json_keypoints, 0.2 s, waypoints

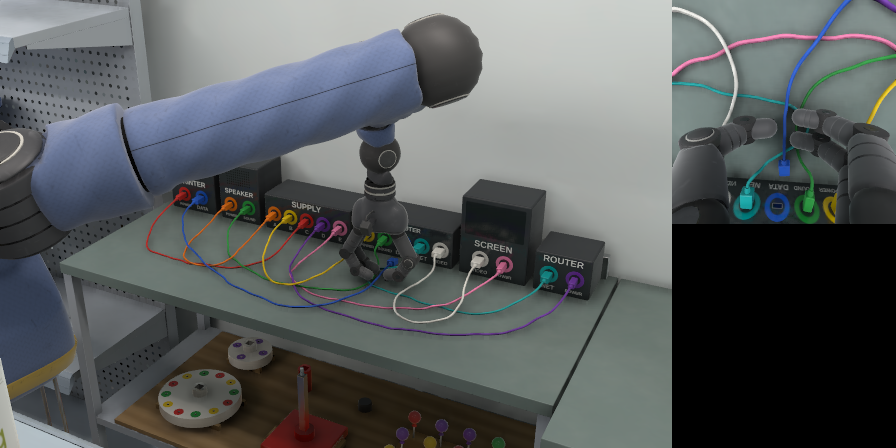R 776 -272 13, 1 0 -100, -24 97 0, 16, tips 0 -20 159, 15 19 160, -15 19 160. Base. Camera -396 -1181 824, 68 60 -42, 65 -76 -2
{"arm": {"points": [774.7, -272.3, 133.0, 780.0, -289.7, 13.0, 771.2, -254.8, 13.0], "thumb": [0.0, -19.9, 158.7], "index": [15.2, 18.5, 160.3], "middle": [-15.2, 18.6, 160.1]}, "base": [0.0, 0.0, 0.000]}

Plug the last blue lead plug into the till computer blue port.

{"arm": {"points": [774.1, -272.5, 132.4, 777.5, -282.8, 12.4, 772.4, -262.2, 12.4], "thumb": [0.0, -12.3, 158.7], "index": [15.2, 10.3, 160.4], "middle": [-15.2, 10.3, 160.2]}, "base": [0.1, 0.0, 0.000]}
